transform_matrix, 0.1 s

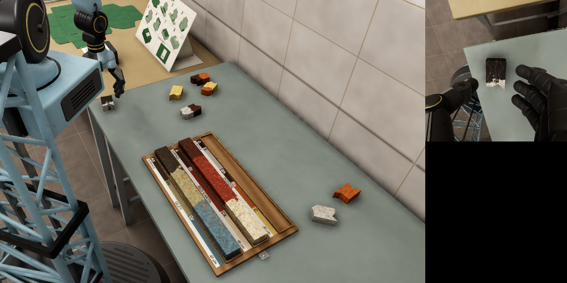R 524 154 80, -1 0 -100, 61 -79 0, 62, tips 0 -44 176, 30 42 178, 0 42 178, -30 42 178. Base. Camera -418 -575 889, 70 21 -69, 33 -94 4
matrix: 0.794 0.608 -0.007 0.524 0.608 -0.794 -0.004 0.154 -0.009 -0.001 -1.000 0.080; gripper: 0.062; thumb: 0.000 -0.044 0.176; index: 0.030 0.042 0.178; middle: 0.000 0.042 0.178; ring: -0.030 0.042 0.178
base: 0.000 0.000 0.000

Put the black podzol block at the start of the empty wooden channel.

matrix: 0.791 0.611 -0.003 0.524 0.611 -0.791 -0.003 0.154 -0.004 0.000 -1.000 0.068; gripper: 0.054; thumb: 0.000 -0.039 0.176; index: 0.030 0.036 0.178; middle: 0.000 0.037 0.178; ring: -0.030 0.037 0.178
